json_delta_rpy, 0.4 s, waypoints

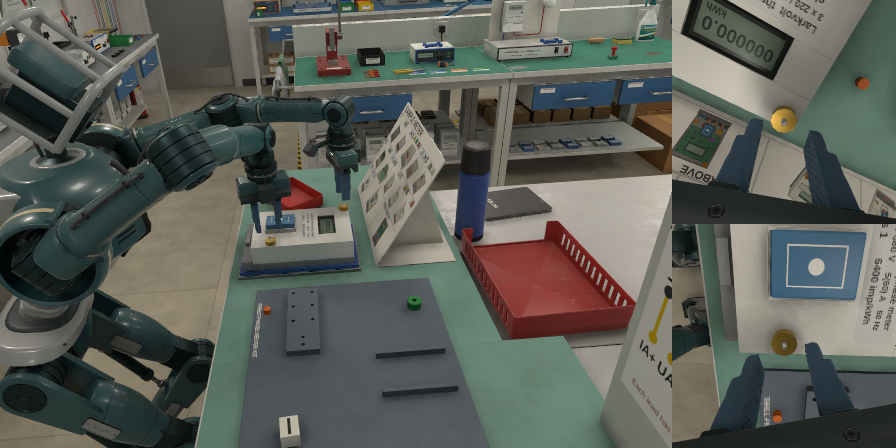R 419 -2 128, -1 -1 -100, 99 14 -1, 36. L 614 117 128, 0 -1 -100, -14 99 -1, 36. Base. Camera 420 -1019 710, 13 85 -51, 98 -18 -5

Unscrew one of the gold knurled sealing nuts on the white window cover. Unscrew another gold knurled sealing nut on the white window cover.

{"right": {"position": {"x": 0.2, "y": 0.1, "z": -35.2}, "rotation": {"roll": 0.0, "pitch": 0.0, "yaw": 0.1}}, "left": {"position": {"x": 0.1, "y": 0.4, "z": -36.1}, "rotation": {"roll": 0.0, "pitch": -0.1, "yaw": 0.5}}, "base": {"forward": -0.1, "left": 0.0, "turn_left": 0.0}}
